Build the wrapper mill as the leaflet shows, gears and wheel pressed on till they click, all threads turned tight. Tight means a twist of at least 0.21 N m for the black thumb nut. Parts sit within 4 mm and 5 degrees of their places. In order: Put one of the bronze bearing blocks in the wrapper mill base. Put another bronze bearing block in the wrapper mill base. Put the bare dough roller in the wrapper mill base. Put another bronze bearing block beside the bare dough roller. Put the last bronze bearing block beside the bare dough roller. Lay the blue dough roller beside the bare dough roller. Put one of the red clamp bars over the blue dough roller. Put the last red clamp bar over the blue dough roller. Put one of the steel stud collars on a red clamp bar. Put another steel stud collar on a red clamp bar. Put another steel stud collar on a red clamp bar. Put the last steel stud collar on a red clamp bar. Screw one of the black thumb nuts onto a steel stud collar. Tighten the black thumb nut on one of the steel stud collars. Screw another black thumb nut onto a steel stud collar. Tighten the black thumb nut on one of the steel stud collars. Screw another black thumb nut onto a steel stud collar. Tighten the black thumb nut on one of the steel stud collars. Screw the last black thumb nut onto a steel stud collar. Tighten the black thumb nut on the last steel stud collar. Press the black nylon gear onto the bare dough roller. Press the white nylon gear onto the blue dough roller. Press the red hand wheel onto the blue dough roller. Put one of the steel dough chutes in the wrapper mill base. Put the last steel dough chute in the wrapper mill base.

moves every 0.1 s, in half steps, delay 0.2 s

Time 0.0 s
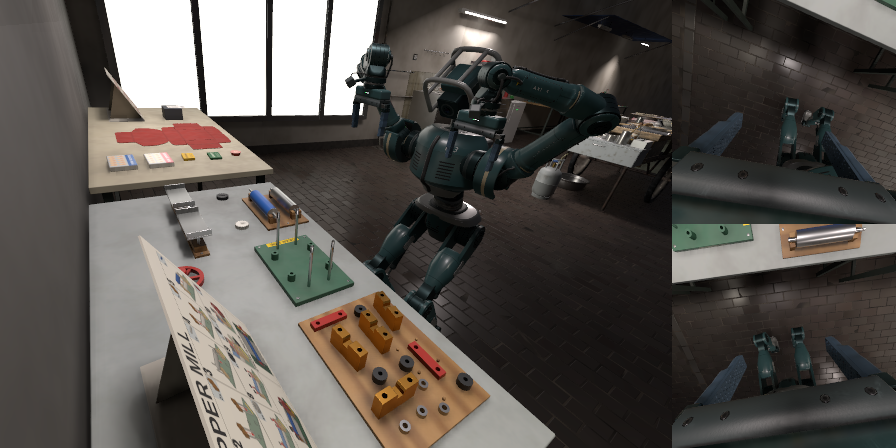C529 R532552515500600499436501577110e534512588 L596555461499600500436500577110e670516462

hold
B503501500
B510504498
B519509496
B529513495
B538517493
B546520492
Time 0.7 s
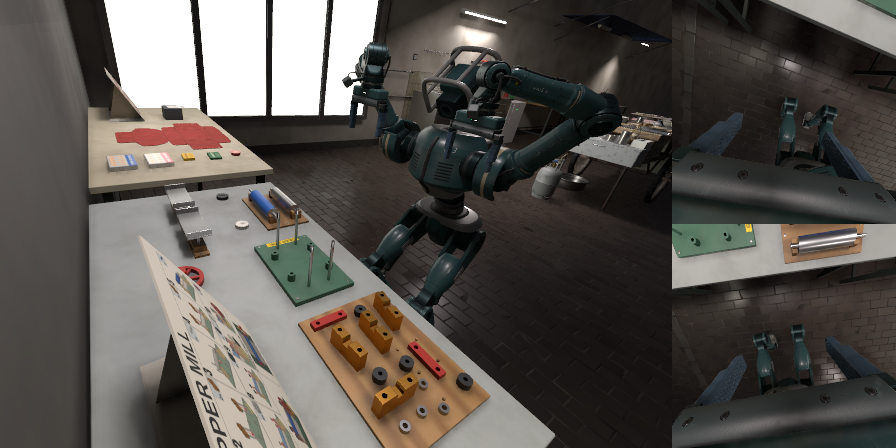C529 R529552510500600499437501578110e532512584 L593555456499600500437500577110e667516458

B551522491
B555524490
B559526489
B561526489
B561526489
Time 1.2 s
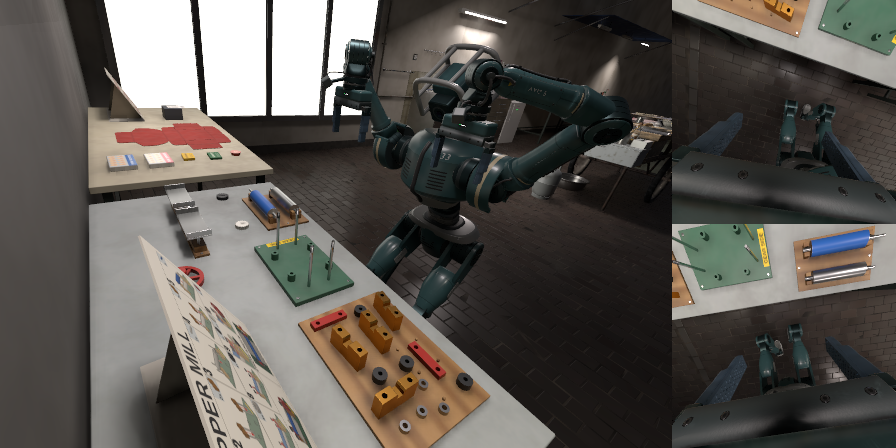C529 R513552487500600499440501580110e520512563 L575555431499600500439500579110e651516432

B558525489
B554523490
B550522491
B543519492
B536516493
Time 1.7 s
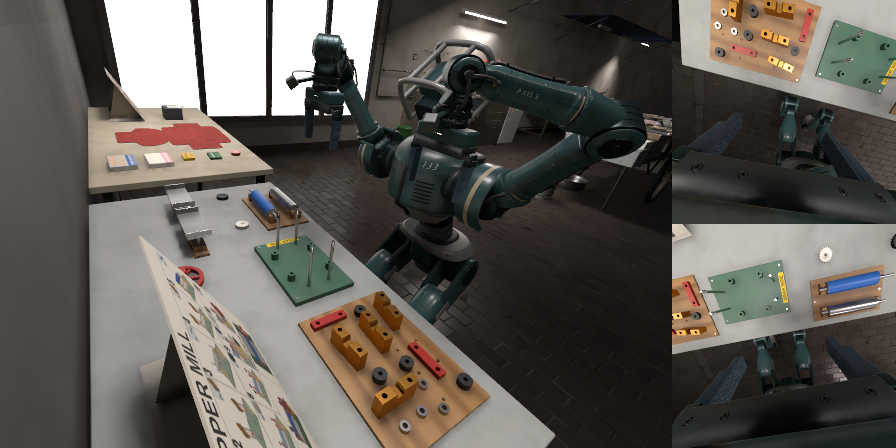C529 R494552460500600499443501582110e504512535 L554555402499600500442499582110e629516399

B528512495
B518508497
B508504499
hold
hold
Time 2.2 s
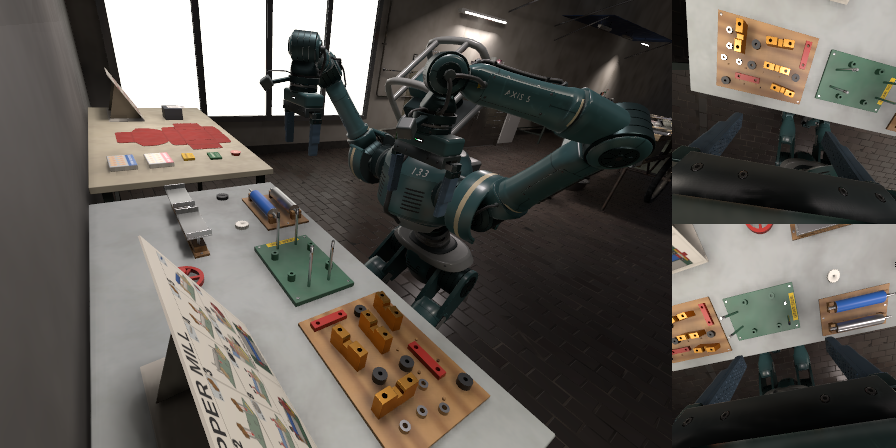C529 R484552447500600500444501583110e494512520 L542556387499600500444499583110e616516381

hold
hold
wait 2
L504498496500498500500
L509498487498496502500
L515496479498492504500e522504500
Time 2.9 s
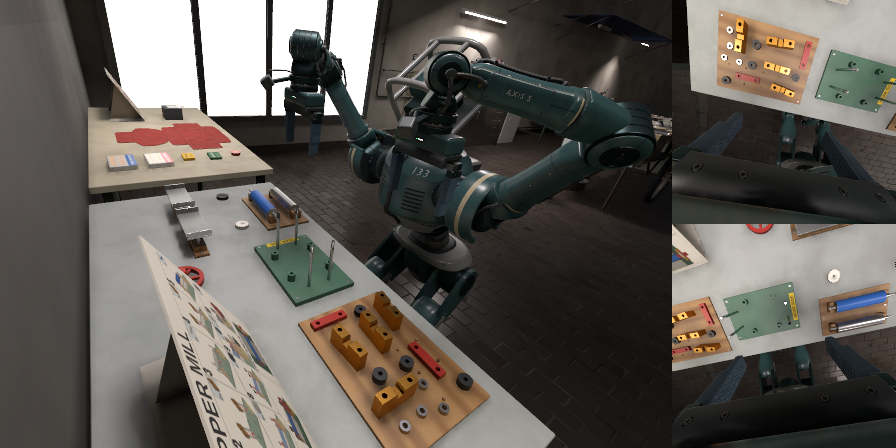C529 R484552447500600499444501583110e494512520 L543555388499600500444500583110e616516381

L520496473498490504500e528506502
L524496466498488506500e532510502
L531496462498486506500e540514501
L537496457499484508500e544516503
L543498453499482508500e550522501
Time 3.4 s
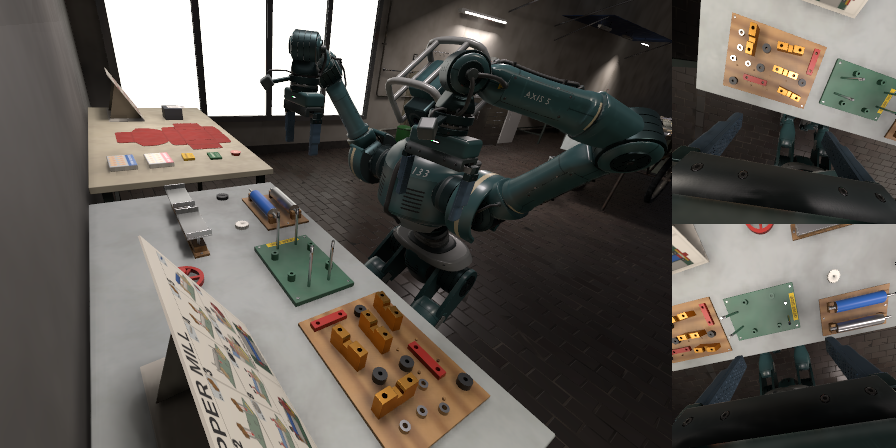C529 R484552447500600499444501583110e494512520 L547554381495600498438498578110e622518381

L547502451501480510500e552528500
L551508450501480510500e554534500
L553514450503480510500e554540498
L553520450505480510500e554544496
L551526452505482510500e552550494
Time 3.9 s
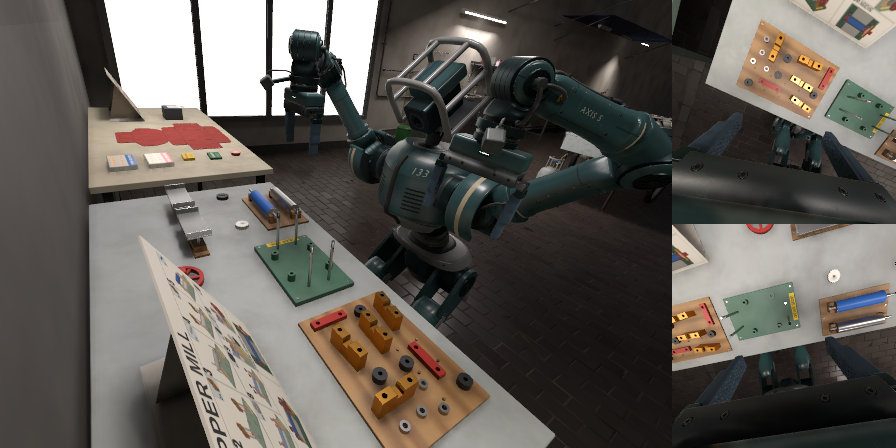C529 R484552447500600499444501583110e494512520 L559555368487599497426492566110e637525381

L547534457507484512500e545558491
L540542463509486511500e541564489
L532548468509490509500e531564486
L522552472509492507500e523568482
L511556479511496507500e515570479
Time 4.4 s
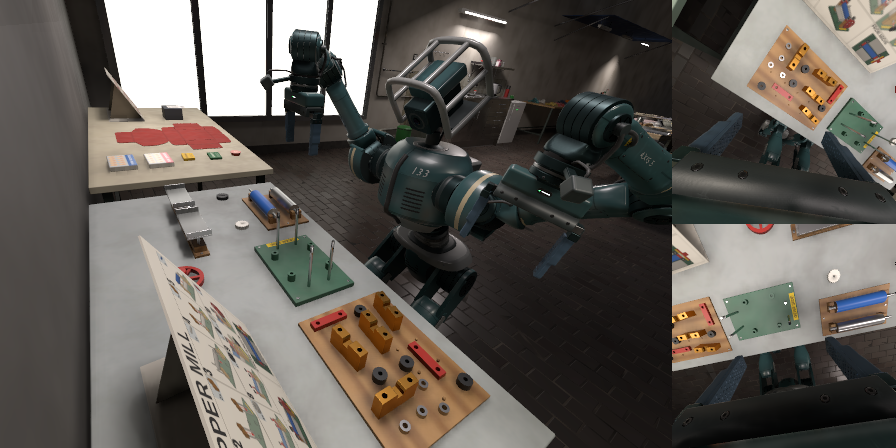C529 R484552447500600499444501583110e494512520 L573563356476597501417479552110e650541379

L499558486511500507500e504570476
L487558491508504505500e492562472
L476554496506506504500e482558469
L466550502504508502500e476556468
L458546507502512502500e465550464
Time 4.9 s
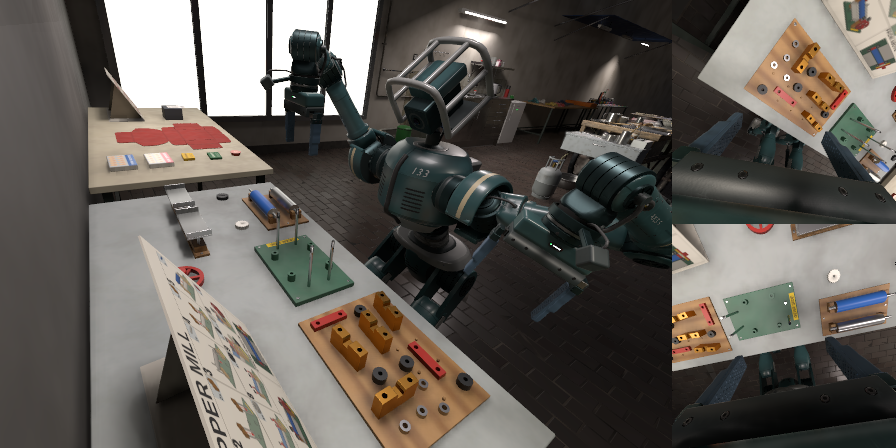C529 R484552447500600499444501583110e494512520 L574578351468594509418468548110e653560373

L453538511500514500500e459540465
L449532516498516498500e456530467
L447526518494518496500e452524469
Re502498500 L447520520492518497500e450514471
L447514520490516497500e450504475
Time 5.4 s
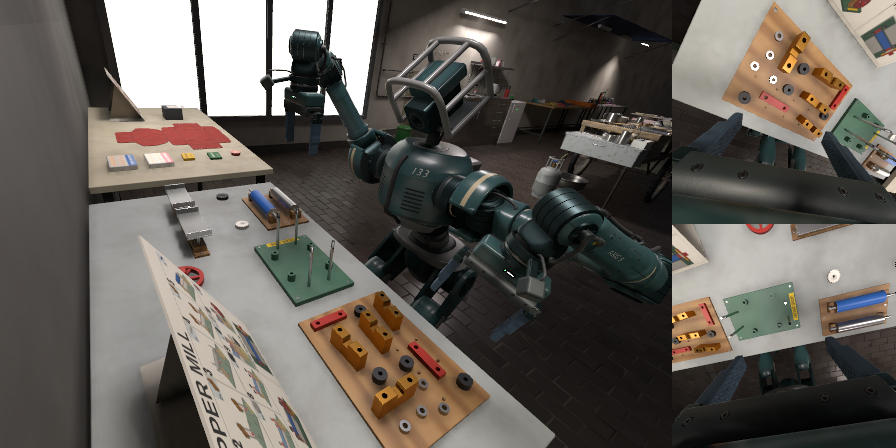C529 R484552447500600499444501583110e494512520 L562590353469594514425467557110e644572364

Re500498500 L449506520486516497500e450494477
Re500502500 L455506519486516495500e453488481
L461502517486514495500e457488485
L465498514484514495500e459480489
L469496512484512495500e465478490
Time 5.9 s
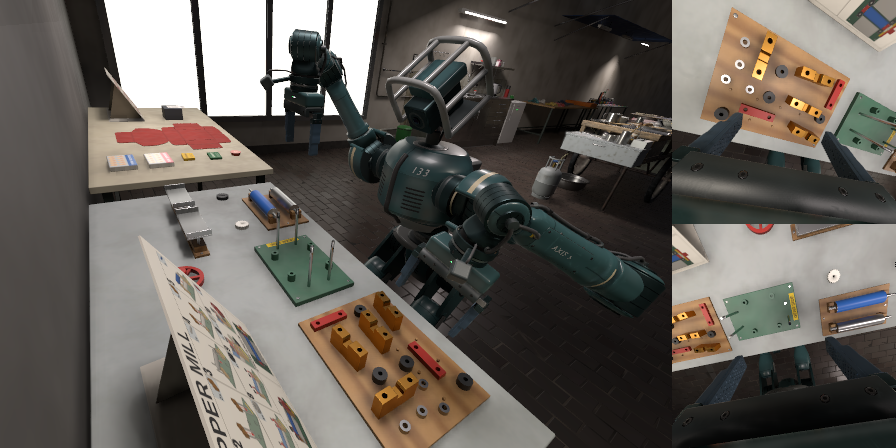C529 R484552447500600499444501583110e494511520 L549594358475597508434477571110e630573357

L475494510486510495500e467480492
L479496510486508495500e476476496
L482496507486506497500e480480497
L486494505488506497500e482486497
L490496503492504497500e486486499
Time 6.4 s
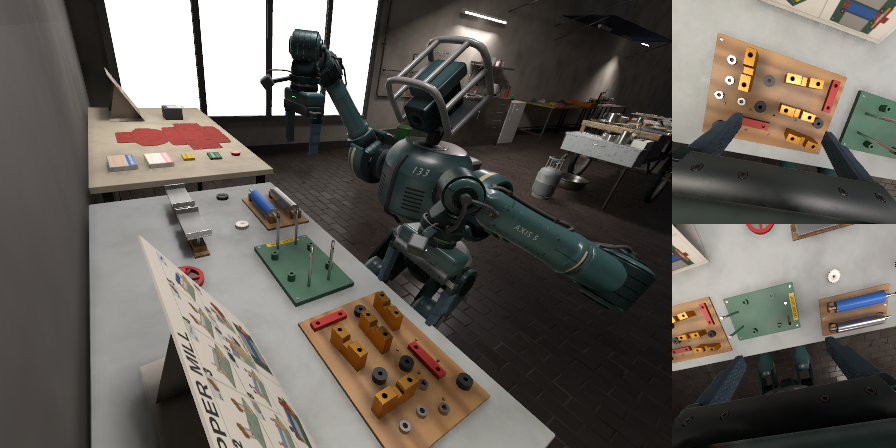C529 R484552447500600499444501583110e494511520 L540593361481598496441492580110e620567354

L492496501494504498500e490486501
L494496500496502500500
L498498500498500500500
hold
hold
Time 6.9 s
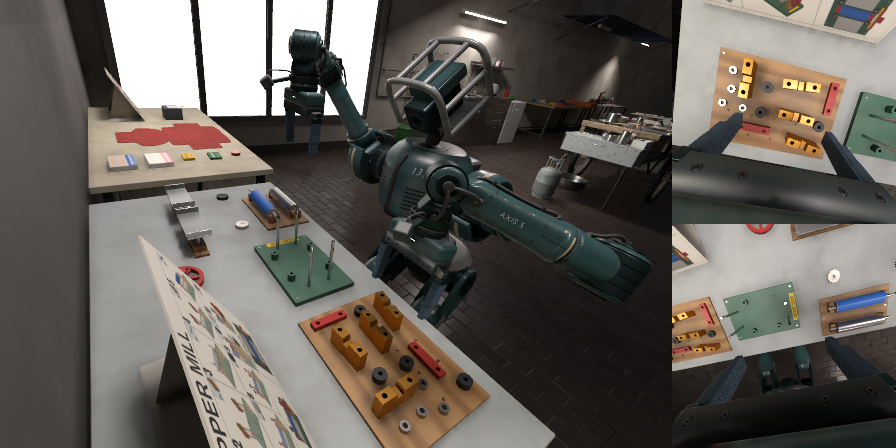C529 R484552447500600499444501583110e494512520 L538591362483598489444499583110e616563354

R498486502 L505518482494500506460
R495476508500502500460 L509538459489500515460
R489494521500516500460 L516554443487502521460
R479522538500532500460 L519562431484502525460
R470544554500542500460e478518556 L519560432482500525460
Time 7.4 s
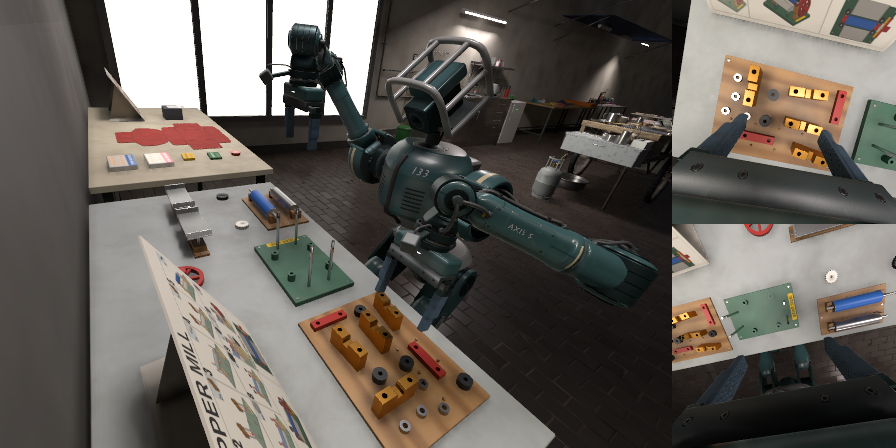C529 R483549448500600499446501584102e495511520 L539597356475595483444500583094e621566355

R464556565500550500500e463532567 L518554441484500523460
R461562569500552500500e461540571 L511538457489500517462
R461562567500552500500e463546569 L506522472493500511500
R461562569502552500500e471546566 L503512486
R461562569502552500500e474552566
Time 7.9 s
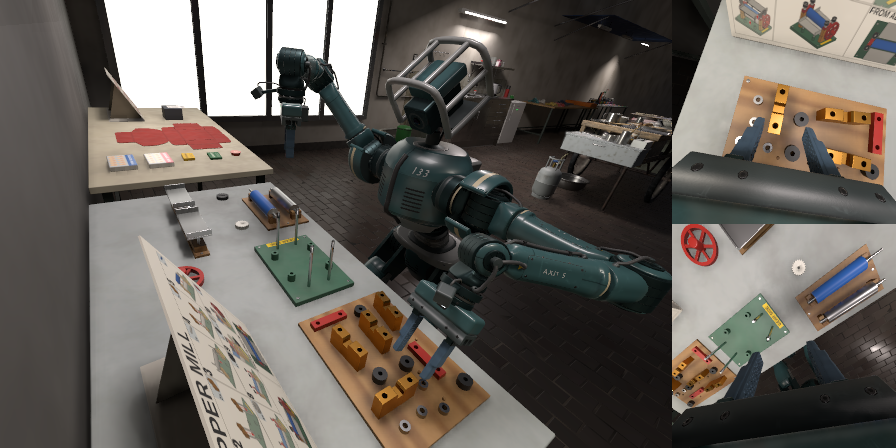C529 R474563464500600499487501599058e488517536 L543611340457586471444500583049e640574362

R461560567500552500500e480552564
R461562569500554500500e482560563
R461560569500552500500e488560561
R461560569500552500500e490566559
R461560569502552502500e496562554
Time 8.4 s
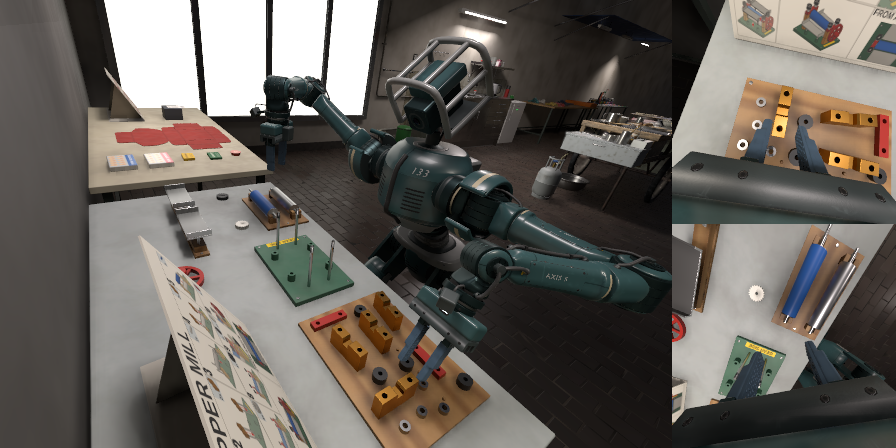C529 R463580483501600499537500593058e481532554 L544612339456585470444500583033e642575363

R461562567502552502500e502562554
R466556560500548500500e503562546
R470546552500542500500
R479532538502528500500
R488520523502518500500
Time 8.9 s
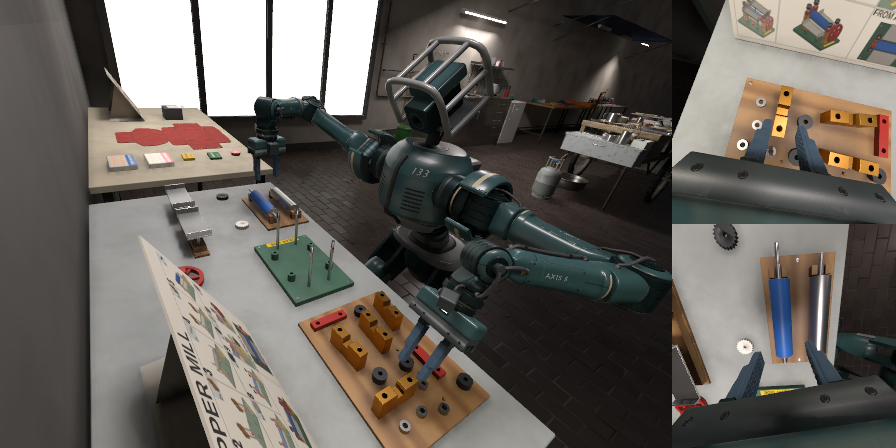C529 R453597501500600499576500565058e480550569 L544612339456585470444500583033e642575363

R493510513
R498504504500502502500
R500500500
hold
hold
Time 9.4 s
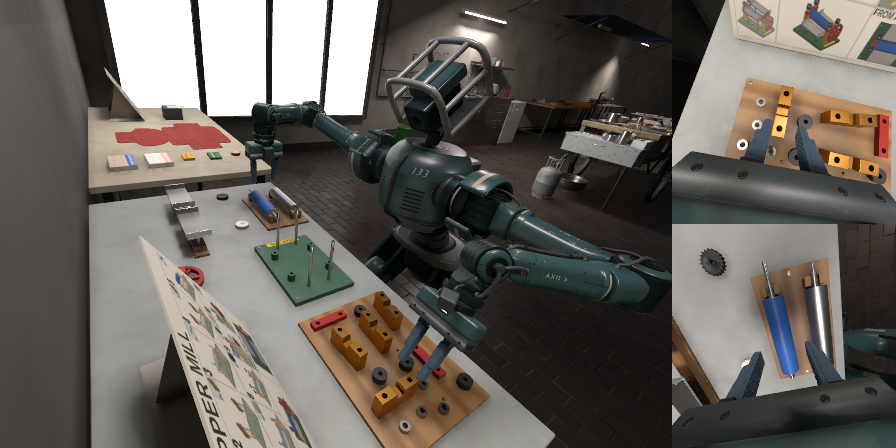C529 R450601506500600500583500555058e481555573 L544612339457585470444500583033e642575362

hold
L502516496500500502500
L502532494500500504500
L502540494
L502538496
L502532498
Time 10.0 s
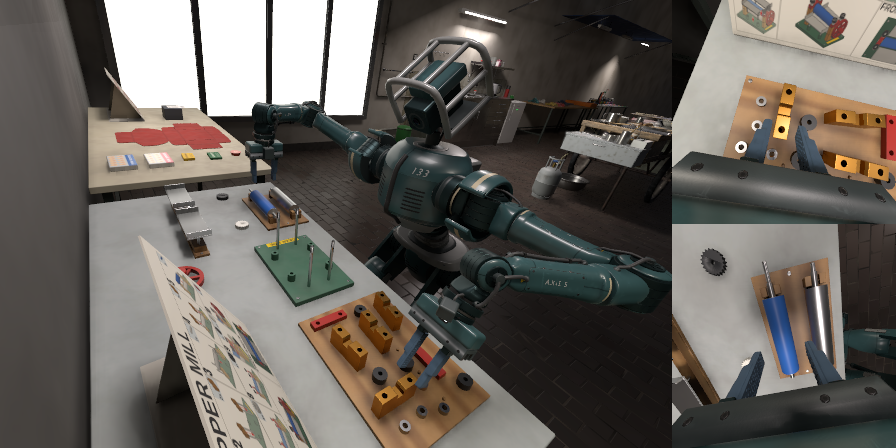C529 R450601506500600500583500555058e481555573 L544616339455584471444499583033e643575363

L502524500
hold
hold
L500500500
L500500500500500500467
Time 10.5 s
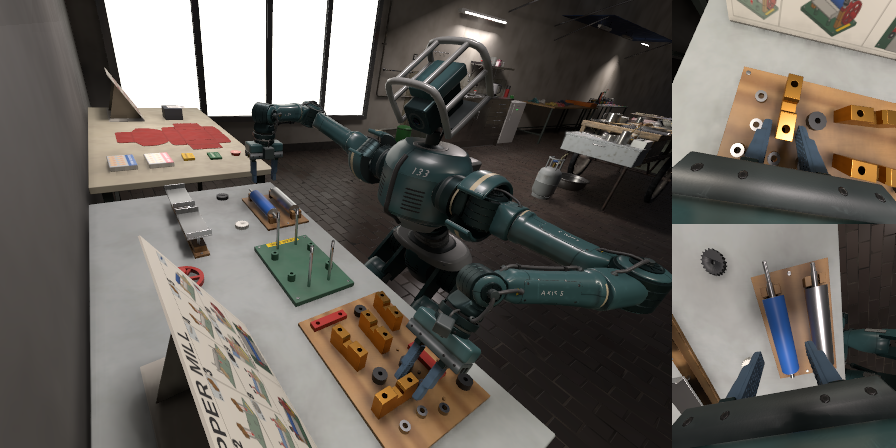C529 R450601506500600500583500555058e481555573 L544622338455584470444499583033e643575363

hold
hold
hold
hold
hold
hold
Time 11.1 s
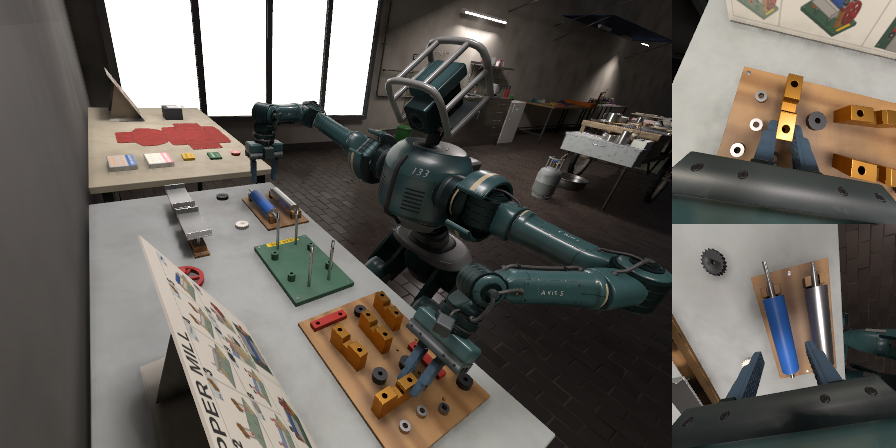C529 R450601506500600500583500555058e481555573 L544623338455584470444499583020e643575363

hold
L498478502
L496456506
L484446523
L475446546
L465452567
R500500500 L457456579
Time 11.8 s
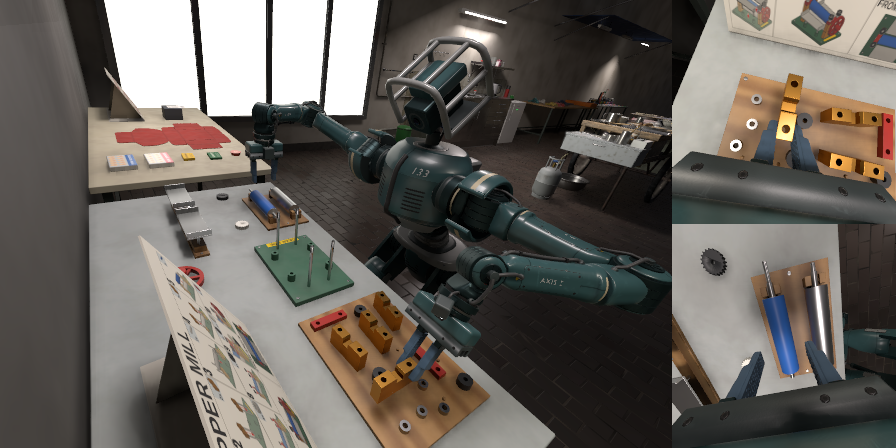C529 R450601506500600500583500555058e481555573 L542614342456585471444499583020e642575362

L454462583e440476476
L454462585e430472475
L456464585e422472477
L454466587e414470480
L454466585e407462488
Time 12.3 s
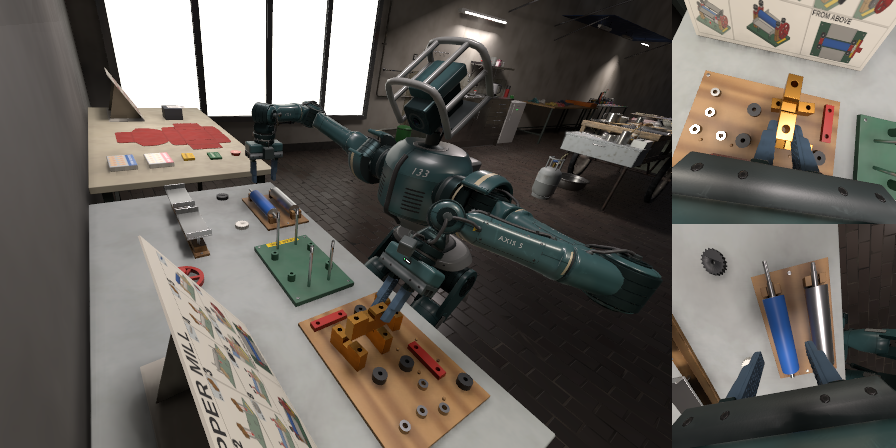C529 R450601506500600500583500555058e481555573 L530603364456585471444500583020e626570356

L454466585
L454464585
L454464585
L454466587
L454468585
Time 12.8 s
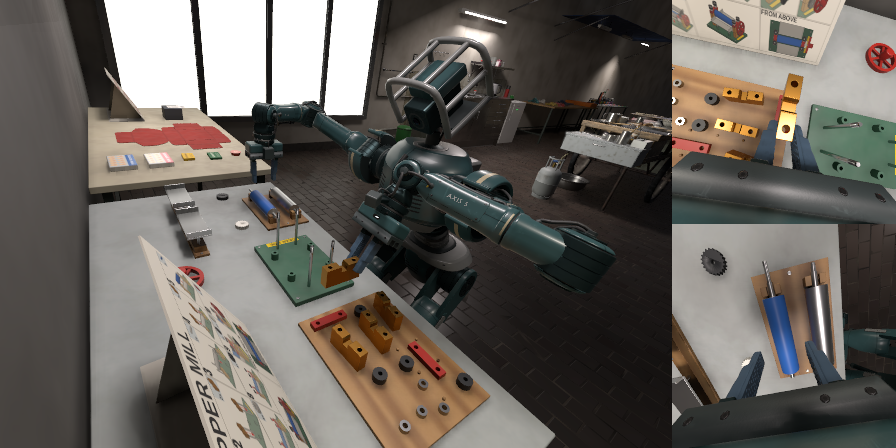C529 R450601506500600500583500555058e481555573 L517594388456585471444500583020e600560353

L454474587e403458543
L452484590498502502500e407460551
L452492590e410470556
L452496590e412478562
L454496589e418480568
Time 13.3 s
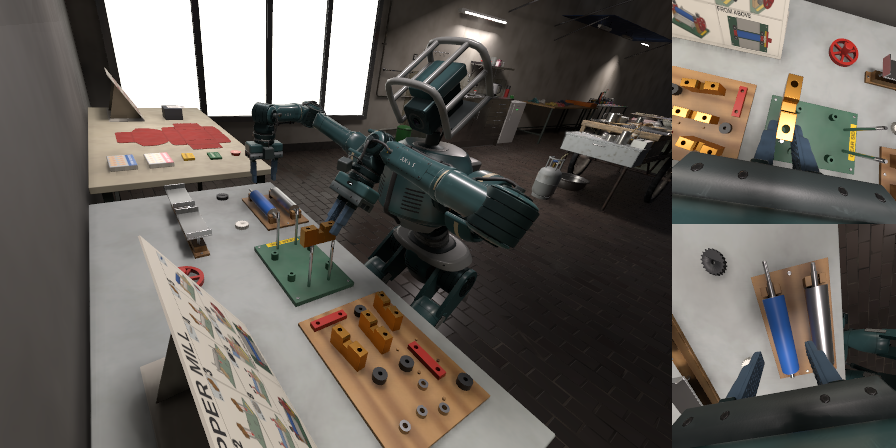C529 R450601506500600500583500555058e481555573 L504589412456585470445500583020e571549364

L454496589e427482571
L452496592e431486577
L454498589e439490578
L458498581e451494574
L463496569e461496567
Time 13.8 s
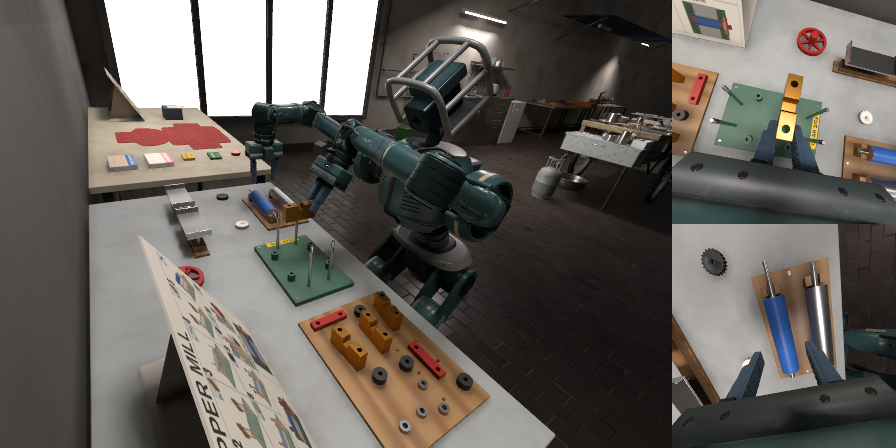C529 R450601506500600500583500555058e481555573 L491588437456585470445500583020e549544383

L473496550e475496548
L484496531
L493496513
hold
L500498500
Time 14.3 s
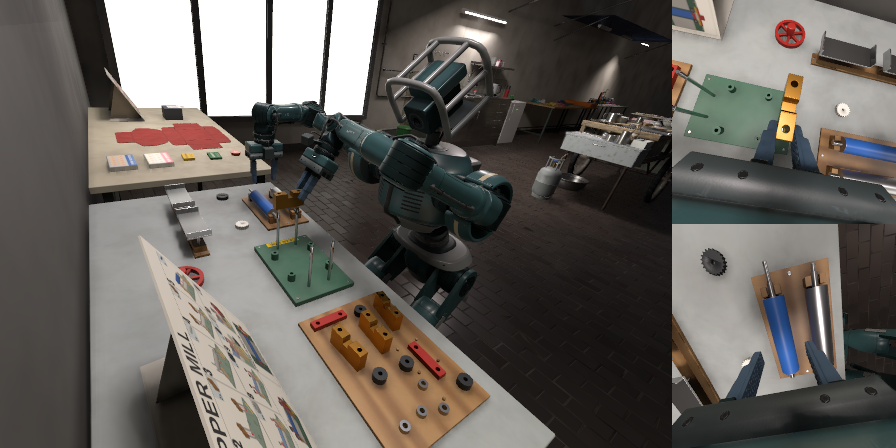C529 R450601506500600500583500555058e481555573 L483589452456585470445500583020e539543399

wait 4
L502498500
L502502498500500502500
L504506498
L504508498
L502508498500498502500
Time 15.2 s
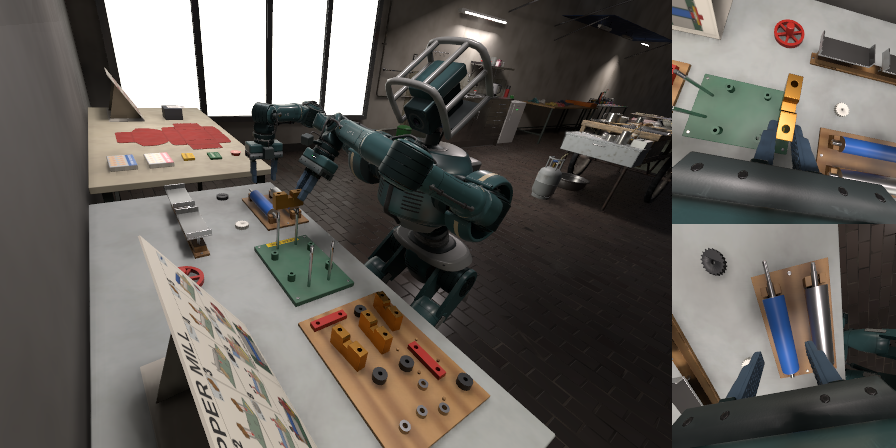C529 R450601506500600500583500555058e481555573 L483589452455585471445500583020e539543399

L502508500
L502508500
L500508500
L500514500
L500498500500500500500
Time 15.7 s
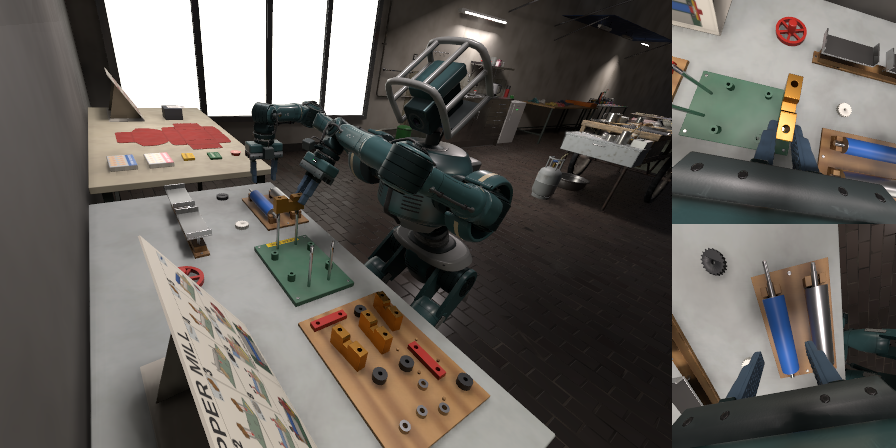C529 R450600506500600500583500555058e481555573 L484591451455584471444499583020e538544398

hold
hold
hold
hold
hold
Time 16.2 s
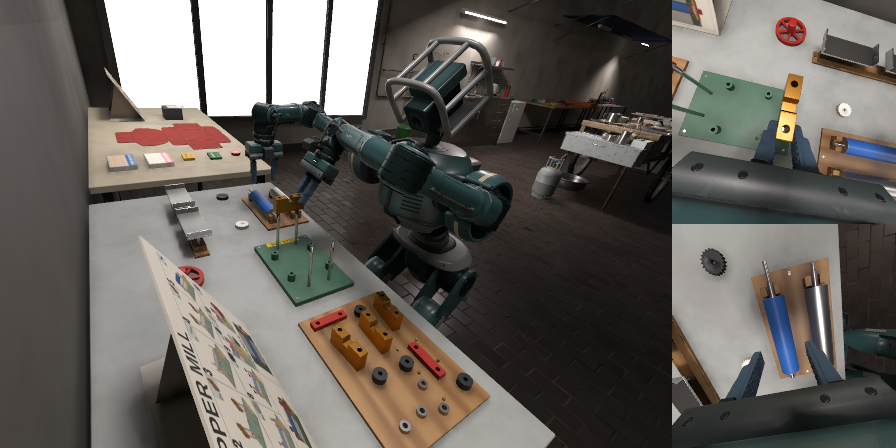C529 R450601506500600500583500555058e481555573 L484591451455584471444499583020e538544398

hold
L502500502
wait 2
L500500504
L498500502
L496500500500502500500
hold
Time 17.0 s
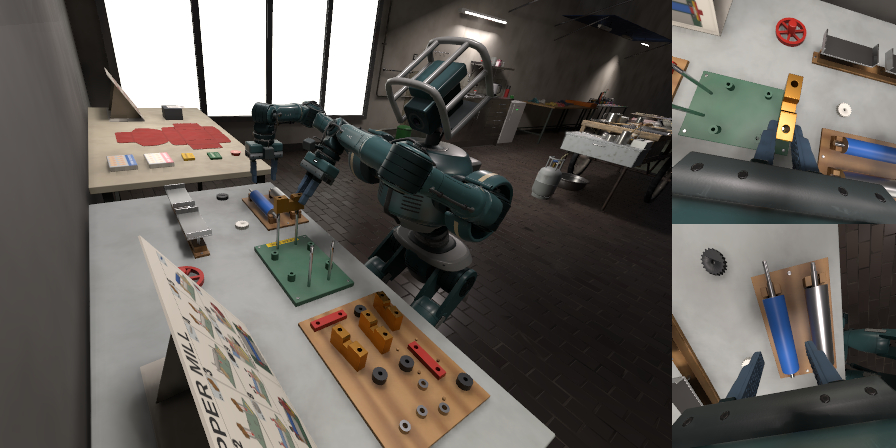C529 R450601506500600500583500555058e481555573 L484591451455584471444499583020e538544399

L498500496
L500500496
L502500496
hold
L504496502
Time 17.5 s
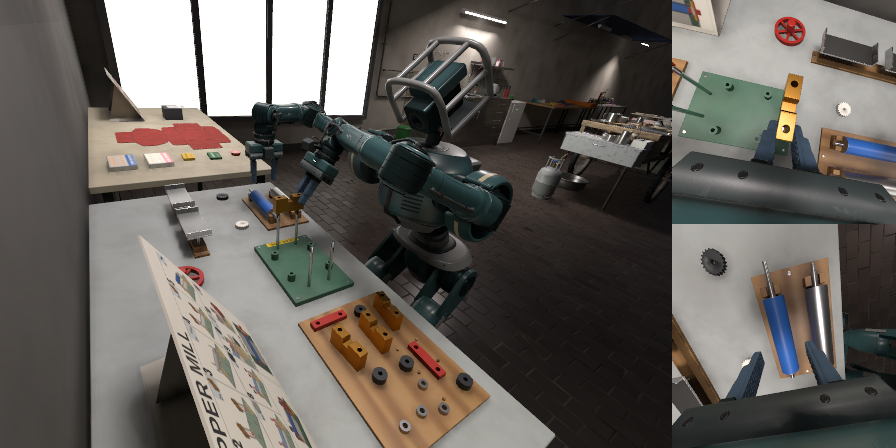C529 R450601506500600500583500555058e481555573 L484591451455584471445499583020e538545398

L502500502
L502504504
L500506504
L502506504
L502506502
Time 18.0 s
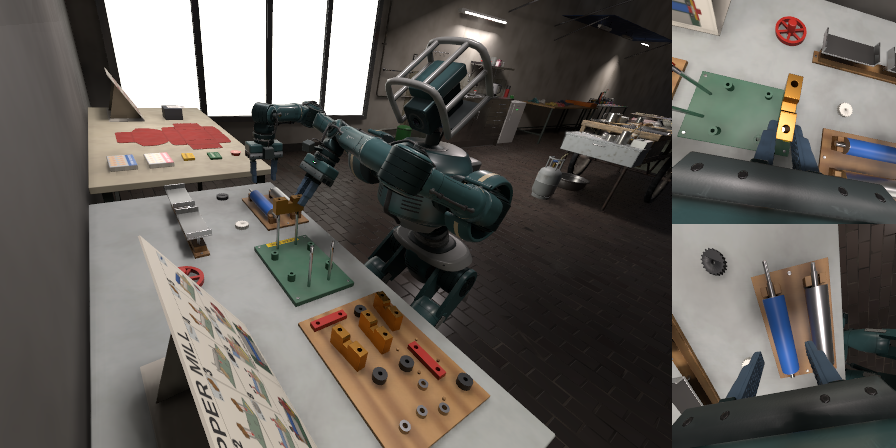C529 R450601506500600500583500555058e481555573 L484593451455584471445499583020e538545398

L502508502
L502508502
L502506502
L502506502
L502506502
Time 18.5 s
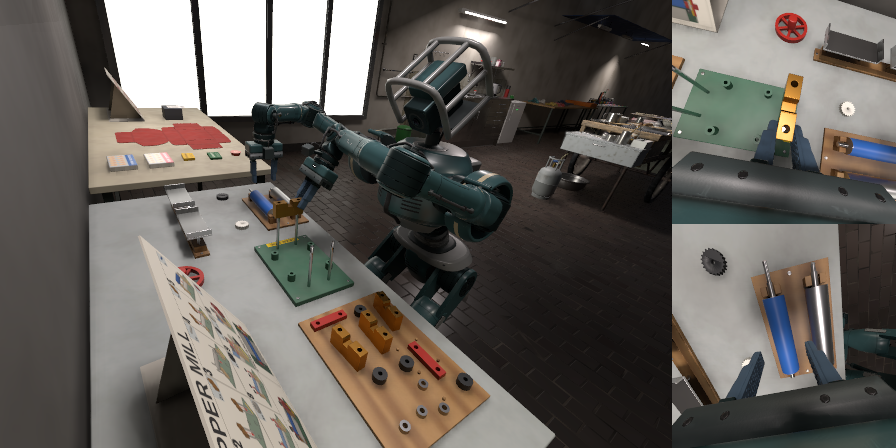C529 R450601506500600500583500555058e481555573 L484595451455584471445499583020e538546398

L502506502
hold
hold
hold
L502516502
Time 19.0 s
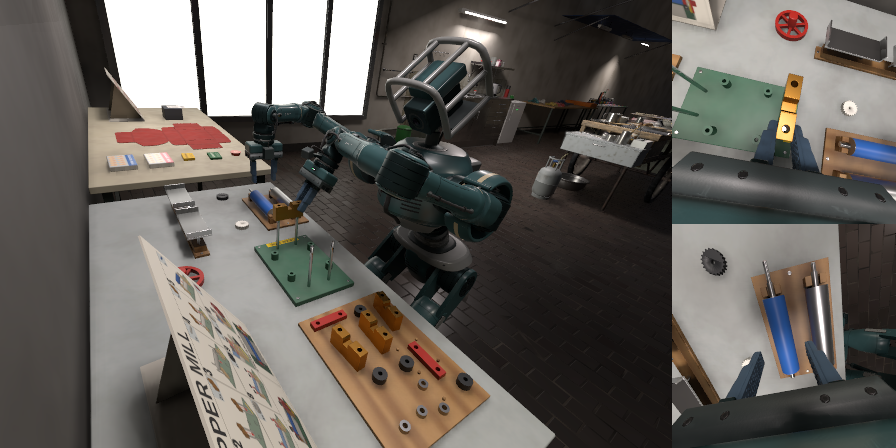C529 R450601506500600500583500555058e481555573 L483597451455584471445499583020e537547398

L502538502
L502552502
L502560502
L502562502e490524503
L502558504e490524505
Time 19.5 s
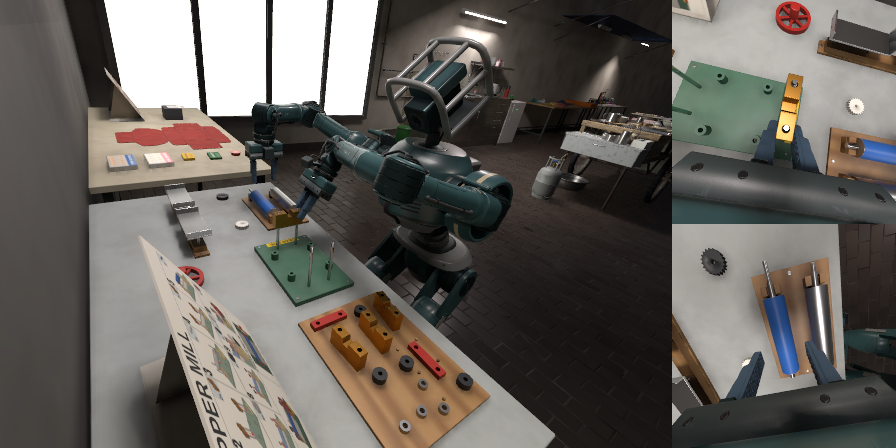C529 R450601506500600500583500555058e481555573 L483605451455584471445499583020e536551398

L502548504e492522503
L502536502e494518502
L502524504e496512502
L502516504
hold
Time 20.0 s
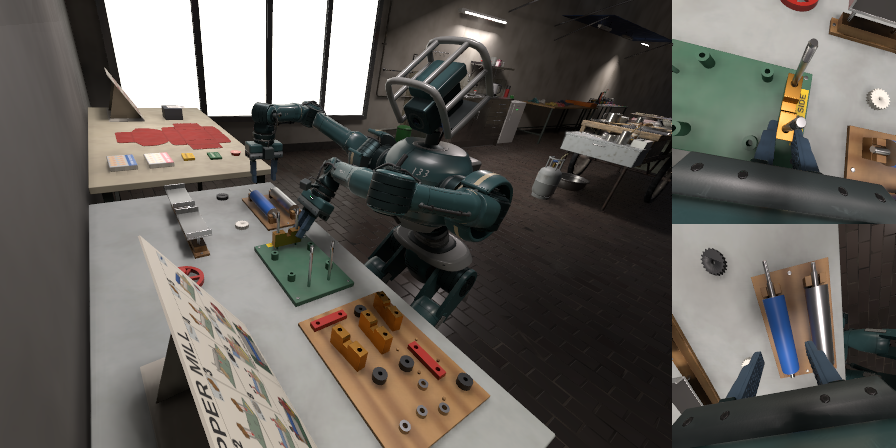C529 R450601506500600500583500555058e481555573 L483619451455584471444499583020e534557398

hold
hold
L502502502500500500513
L500502500
hold
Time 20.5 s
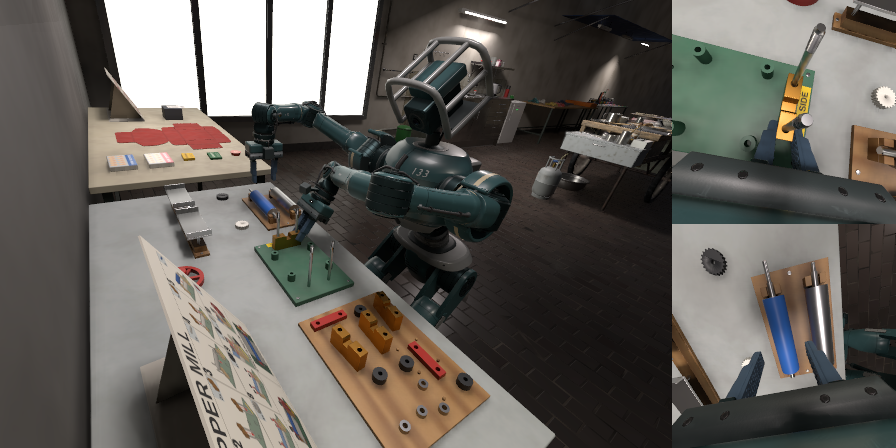C529 R450601506500600500583500555058e481555573 L483621451455584470444499583021e533558399

L500500498500502500500
hold
hold
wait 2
L500472498
L500442498
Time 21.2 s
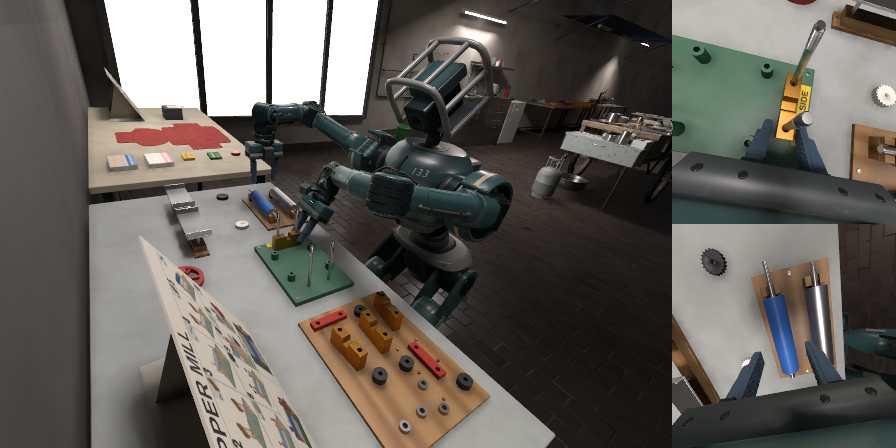C529 R450601506500600500583500555058e481555573 L483621451455584471445499584033e533559398

L500418500
L498404500e516448503
L498408498
L502422494
L509452479500508496500
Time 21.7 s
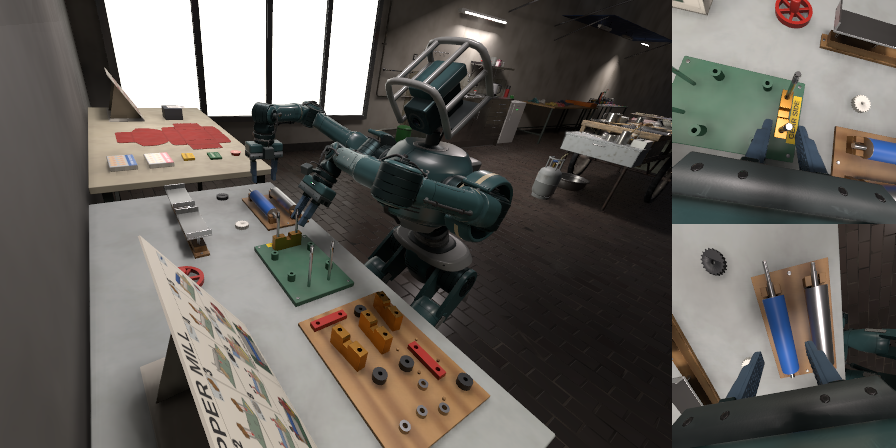C529 R450601506500600500583500555058e481555573 L483605451455584471445499584033e536550398

L515478459500516494500
L524494434501526492500
L532500416501536490500
L538504405501540490500
L538504405501540492500e592530403
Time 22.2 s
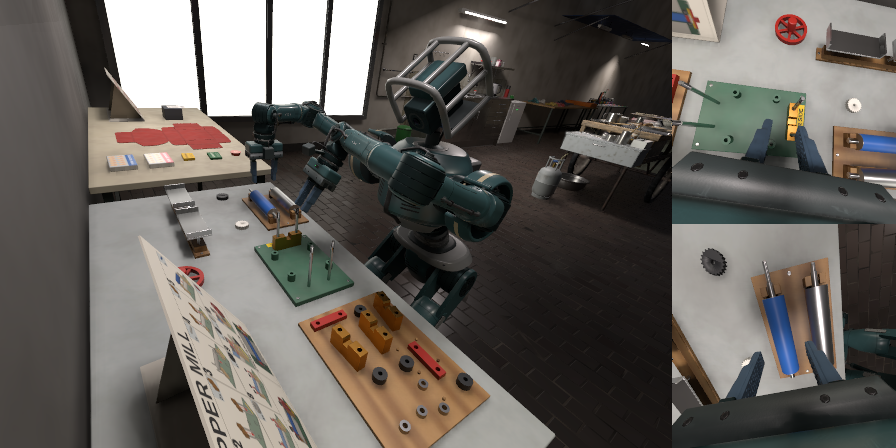C529 R450601506500600500583500555058e481555573 L487593442455586477456501590033e544547387

L538504405501540492500
L538504405502540494500
L538506405502540494500
L538510405502542494500
L538518405502542498500
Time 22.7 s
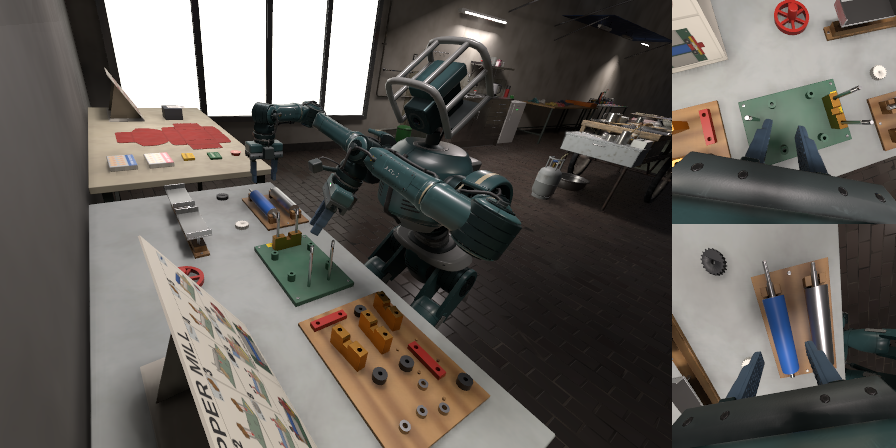C529 R450601506500600500583500555058e481555573 L497593416455589496493501600033e570556362

L536528407502540500500
L536530409502540502500e591534484
L536530409502540502500
L536530409502540502500
L536530409502540504500
